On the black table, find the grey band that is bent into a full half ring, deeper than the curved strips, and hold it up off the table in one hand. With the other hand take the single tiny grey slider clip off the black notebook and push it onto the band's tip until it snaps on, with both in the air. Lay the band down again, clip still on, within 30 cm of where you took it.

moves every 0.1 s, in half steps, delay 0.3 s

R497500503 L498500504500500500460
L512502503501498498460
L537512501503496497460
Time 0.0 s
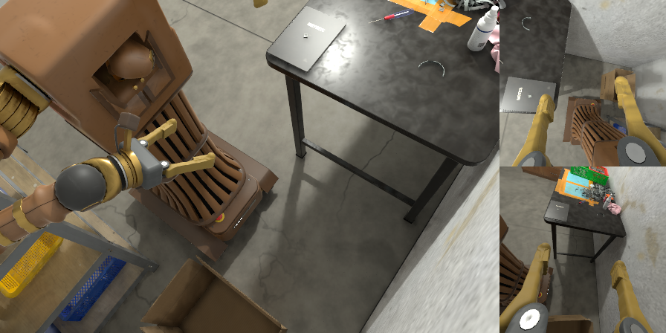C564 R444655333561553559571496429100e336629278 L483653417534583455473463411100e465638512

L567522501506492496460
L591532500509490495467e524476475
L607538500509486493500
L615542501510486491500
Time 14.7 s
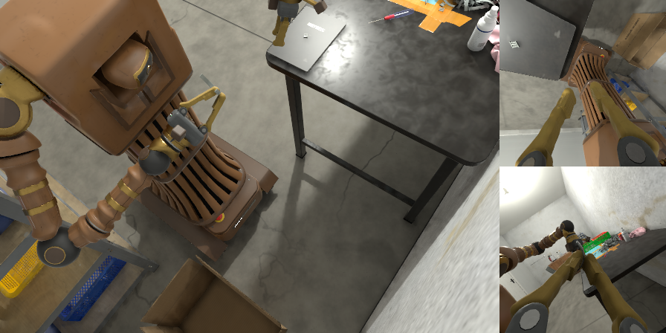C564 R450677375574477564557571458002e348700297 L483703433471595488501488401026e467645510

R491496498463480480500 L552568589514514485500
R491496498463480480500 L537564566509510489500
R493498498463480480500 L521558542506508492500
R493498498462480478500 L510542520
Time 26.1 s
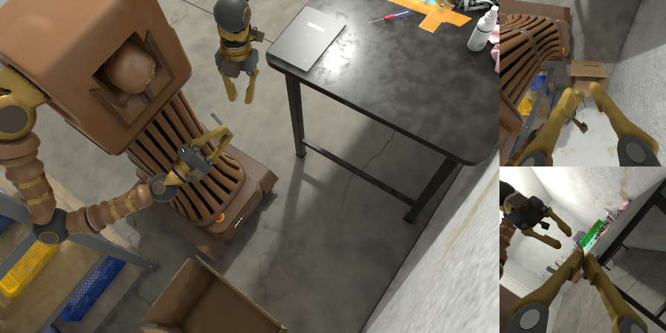C564 R449705366579483558536591479002e331714314 L459692379491596474596502474024e481605461

hold
hold
hold
R516504488503508506500 L505502491492494501500
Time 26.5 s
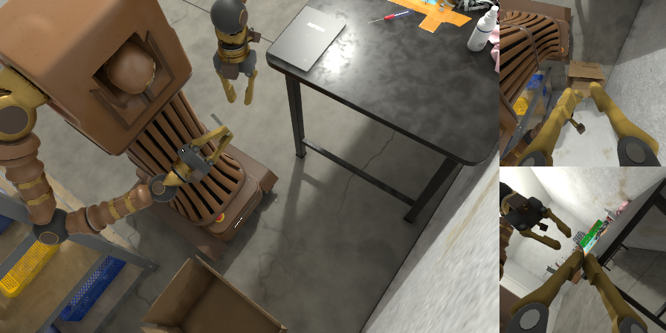C564 R449705366579483558536591479002e331714314 L459692379491596474596502474024e480603459

R540510472508516511500 L515508478486484502500e517528489
R566516454511526517500 L529516465478476501500e518530487
R581524444513532520500 L538520456474470502500e520534483
R580530442515536522500 L541522452472468502500
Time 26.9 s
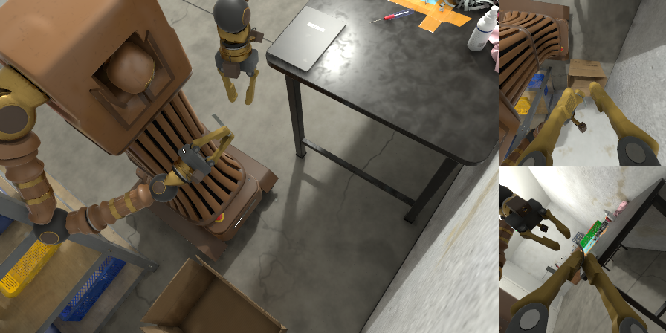C564 R451705364581483556534592479002e331714314 L460692378490595472596502473024e480604460

R577536444516538524500 L541522450470466502500
R571544449516538524500 L541524450470466502500
R566546452516538524500 L539524452470468502500
R557544459513534522500e563494505 L534528455474472502500
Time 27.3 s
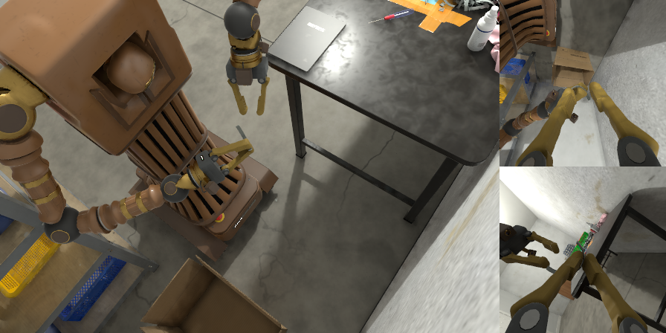C564 R464710355591489540519597482002e338715314 L466696371495590457600501490024e482607460

R548536467511530519500 L526530458480478501500
R529522480508520513500 L515532463486486500500
R513510490 L506532471
L500522484
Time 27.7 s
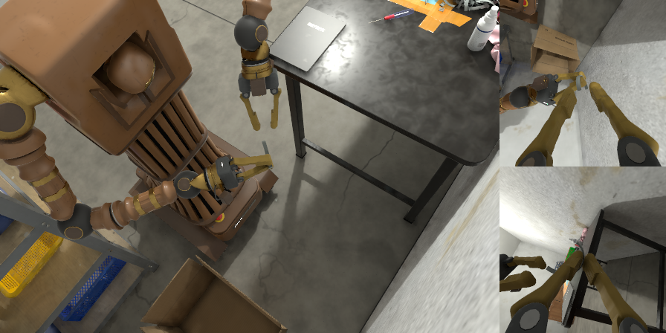C564 R475717347598499520503599489002e346716317 L473700362503582443600502508024e485614458

hold
L496504501500500500500
L494502503
hold
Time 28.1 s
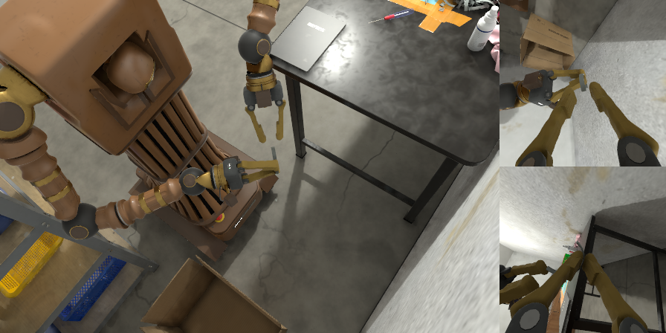C564 R478720345599503513498600492002e350715316 L476705357505580440599503512024e488622455

hold
hold
R498498500
hold
L494502503
R498496500
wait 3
L493510497502500500494
L495518493502500502500
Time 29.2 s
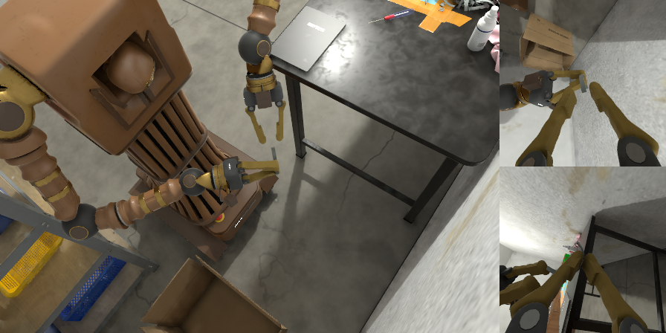C564 R478719345599503513498600492002e350714316 L475705357505580440599503512024e489622455

L496524488
L498524486
L496522488
L497518490
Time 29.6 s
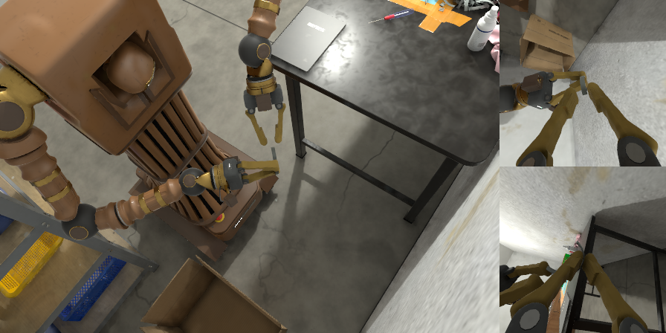C564 R478719345599503513498600492002e350714316 L475707356505580441599503512018e489623453

hold
hold
hold
L494500501502500500482
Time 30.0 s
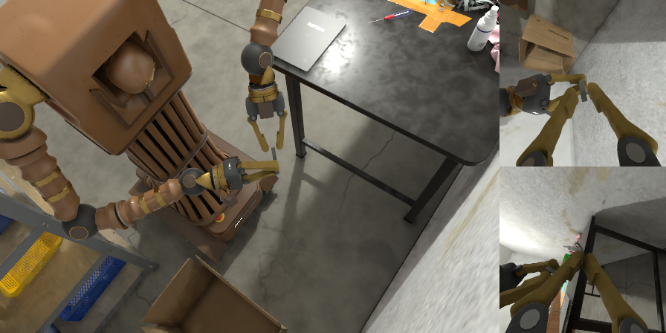C564 R478719345599503513498600492002e350714316 L476711353504580441599503512018e490626450

hold
hold
L494502503500500500500
hold
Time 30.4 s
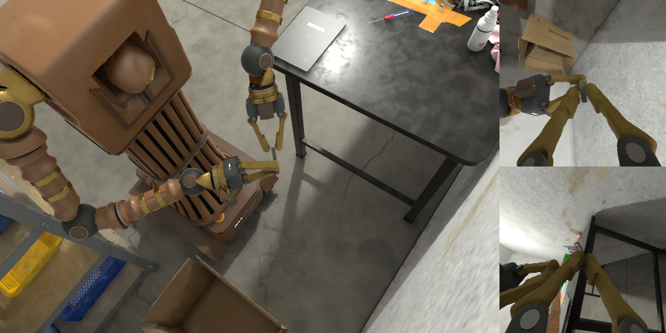C564 R478719345599503513498600492002e350714316 L476711353505581441599503512009e490626449

hold
hold
hold
R498498502500500500512
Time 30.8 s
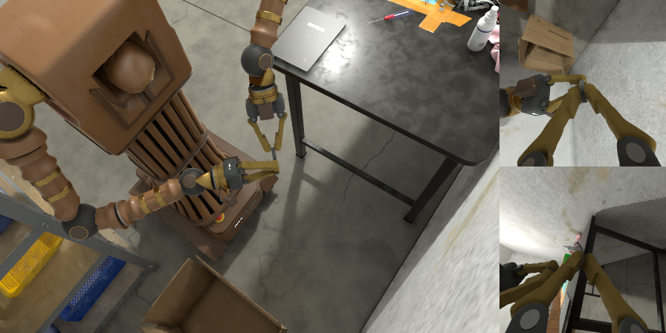C564 R478719345599503513498600492002e350714316 L476711353505581441599503512008e490626449

hold
hold
hold
R494498501
R488498500
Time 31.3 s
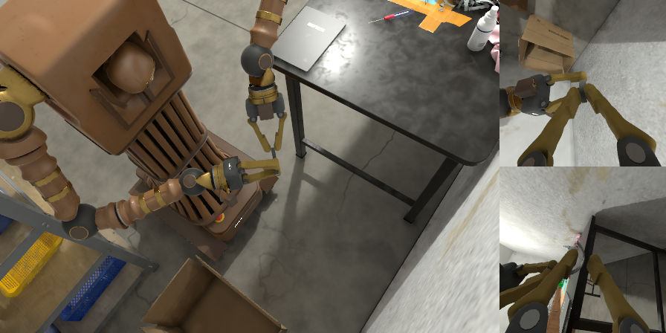C564 R478719345599503513498600492018e350714316 L476711353505581441599503512008e490626449

R478498499
R471498498
R469498496
R471498496
R478498499
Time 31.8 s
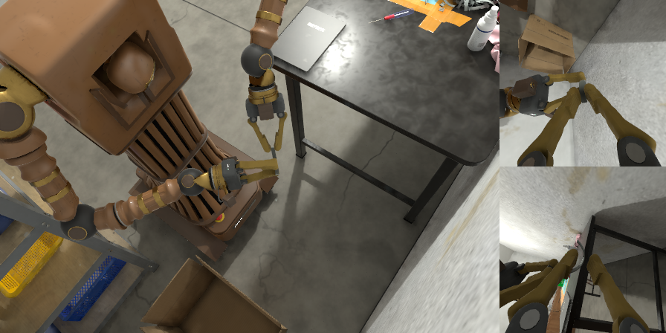C564 R477719345599503513498600492018e348714316 L476711353505581441599503512008e490626449

hold
R494498501
hold
hold
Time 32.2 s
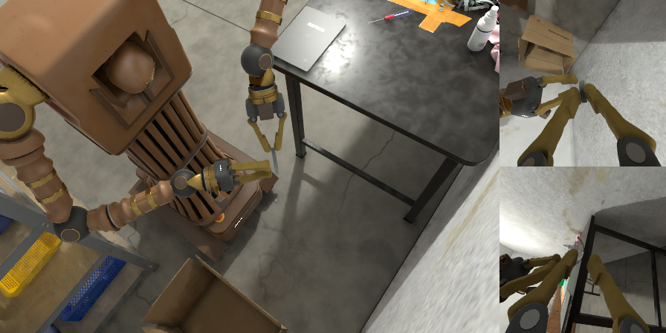C564 R472719344599503513498600492018e344714314 L476711353505581441599503512008e490626449

R490494487
R482490470 L494502503500502500500
R480482444 L490514501501510496500
R483476422 L486530498501518494500
R488470405e499454439 L479548497503528490500
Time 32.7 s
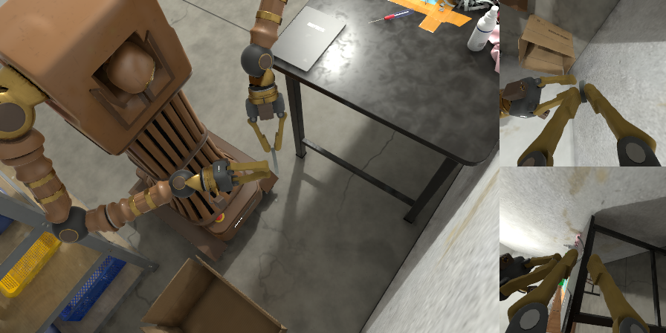C564 R471719343599503513498600492018e342713313 L476711353504581441599503512008e490626449

R491468398e500452441 L477562493502536488500
R493468394 L475568492502542486500
R493470396 L474570490502544486500
R495472408 L478572489502544486500
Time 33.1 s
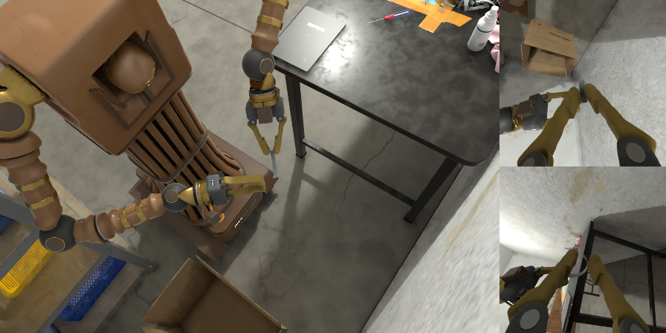C564 R469716332599503513498600492018e339709306 L474715352502581441600500503008e490628447

R495474424 L478572489502542486500
R497482452 L480572489502542486500
R497490476 L482572488502542484500
L484572488502542484500
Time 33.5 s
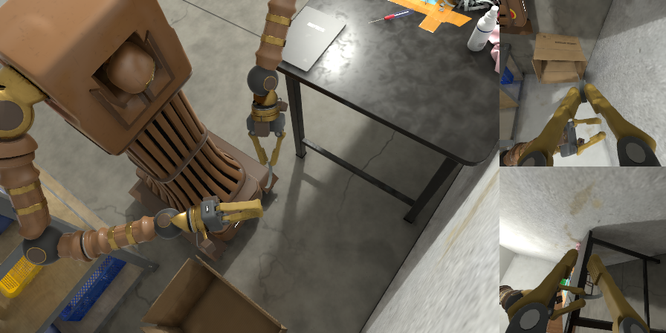C564 R468711314599503513498600492018e336702298 L471727350494582442597492478008e490632439

L486574490502542484500
L487574492502542486500
L487574492502544486500
L487572496502544484500
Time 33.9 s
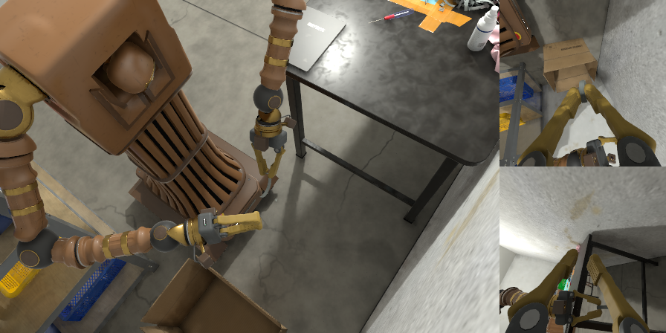C564 R468709308599503513498600492018e336700297 L469739347487583445588483455008e488637428

L490572497502542484500
L490574501504542483500
L491574505504542483500
L489574510504542483500
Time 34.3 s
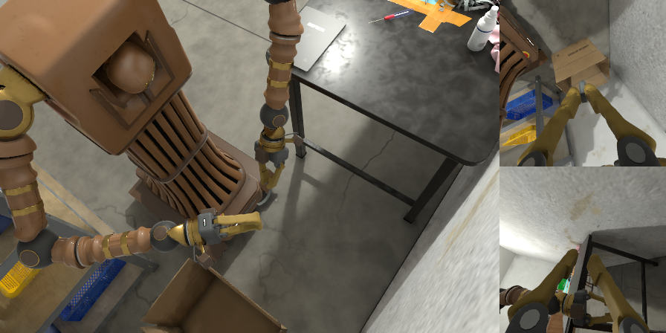C564 R468709308599503513498600492018e336700297 L468752345481585450571477434008e484641416

L492574513502542484500
L491574520502542484500
L490574526502542484500e455570456
L488574532502540486500e454570460
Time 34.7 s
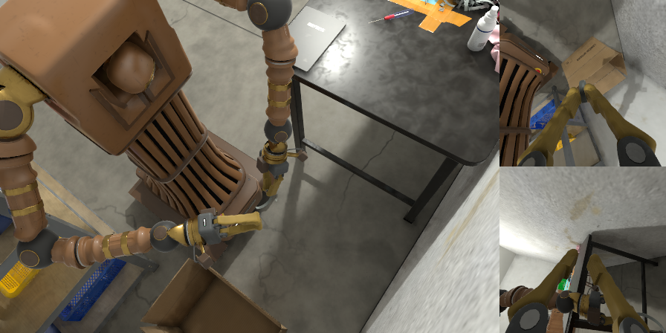C564 R468709308599503513498600492018e336700297 L466764345477587457550473418008e478648406

L487572538502540486500
L486572544502542484500
L485572551502542484500
L484574559502542484500
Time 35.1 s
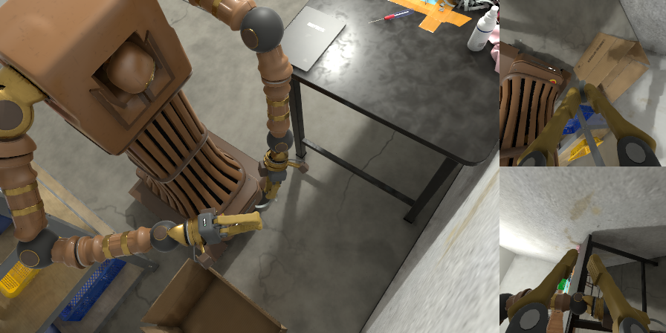C564 R468709308599503513498600492018e336700297 L465779349475590465522470407008e471660400

L483574565502542484500e467572499
L482574571502542484500e465570499
L481572576502542484500
L480572582502542484500
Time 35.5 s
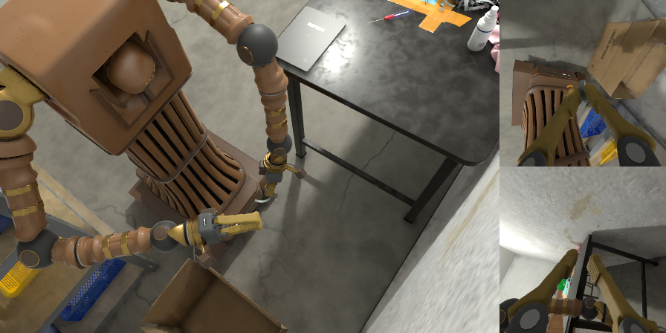C564 R468709308599503513498600492018e336700297 L463790355475592471499470405008e469667400

L482570583504540483500
L483562579502536486500
L485550567502530488500
L489530546501520492500
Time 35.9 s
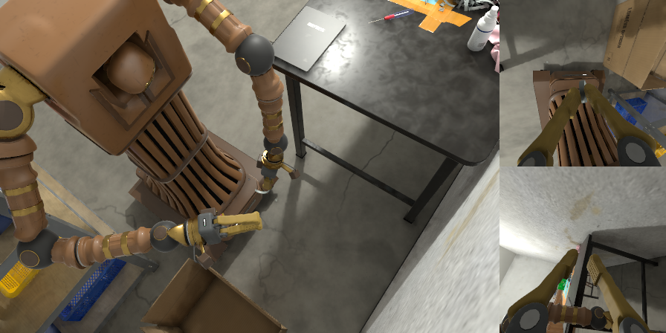C564 R468709308599503513498600492018e336700297 L460803367477595478472472408008e466677402

hold
L496502513
hold
hold
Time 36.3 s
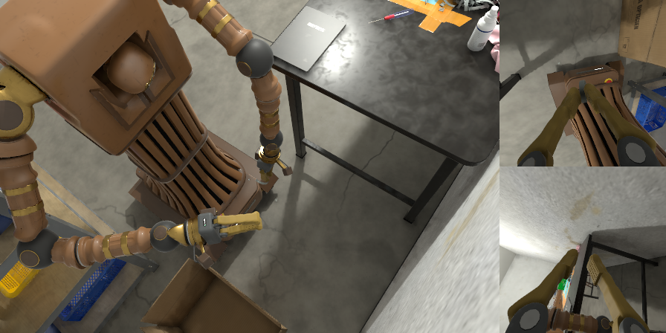C564 R468709308599503513498600492018e336700297 L458813378480597483453475415008e465685406

hold
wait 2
L501496504
hold
hold
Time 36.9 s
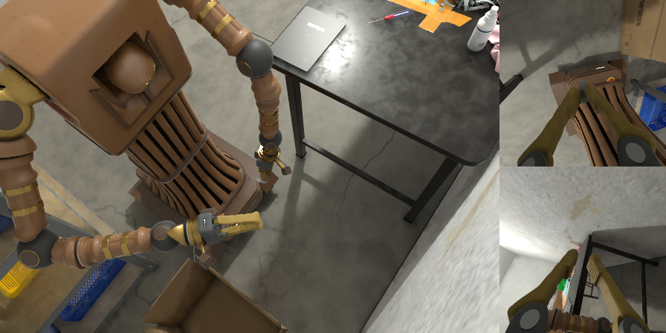C564 R468709308599503513498600492018e336700297 L458813379481597483452476416008e465685407

L499496504
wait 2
R498500500
R498504500 L499502506
R498512502e521520505 L499512506e480526487
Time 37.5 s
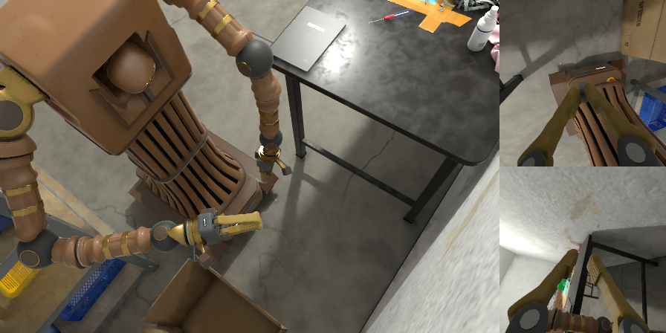C564 R468709308599503513498600492018e336700297 L458813378481597483452476416008e465685406

R498522502e521530503 L497522507e480536487
R496532503e520540501 L497532505e484546488
R498540500e521548503 L499538504e487552492
R498548502e519556505 L497548507e483562492
R498558502e520564511 L497556507e479572493
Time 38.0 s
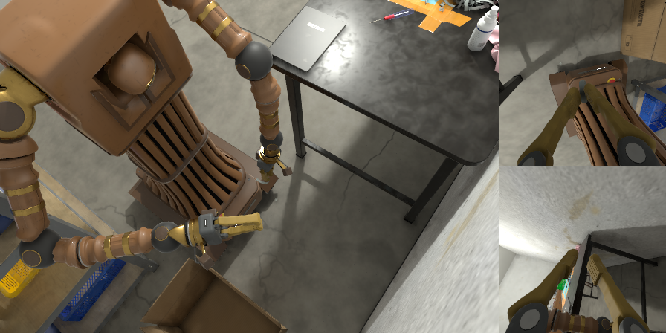C564 R468711308599503513498600492018e336702297 L459815378481597483452476416008e464687406

R498560502e520568513 L497560507e477576493
R496558503e520566511 L499556504e479572495
R496554503e519560507 L499552504e483568494
R498552500e519558505 L499548504e485564494
